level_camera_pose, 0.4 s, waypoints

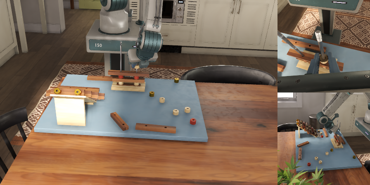R 7 512 1181, -21 70 69, 96 0 29, 20. Camera 1402, 1 48 88, 100 -3 0
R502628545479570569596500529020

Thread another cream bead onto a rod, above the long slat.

R501633545479570568596500529000
